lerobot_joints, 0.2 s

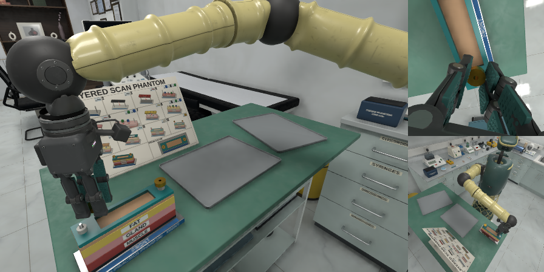R joints 109 1 75 79 -69 -80 -147, 734 248 157, 1 0 -100, -66 76 -1, 22. Torso joints 626. Camera 404 385 431, 48 -75 -44, -85 -53 -2
{"j1.pos": 109.3, "j2.pos": 1.3, "j3.pos": 75.1, "j4.pos": 79.2, "j5.pos": -68.6, "j6.pos": -80.3, "j7.pos": -147.4, "grip.pos": 19, "t1.pos": 625.7}

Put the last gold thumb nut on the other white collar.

{"j1.pos": 108.7, "j2.pos": 0.1, "j3.pos": 75.5, "j4.pos": 78.2, "j5.pos": -69.0, "j6.pos": -80.5, "j7.pos": -153.0, "grip.pos": 0, "t1.pos": 625.6}
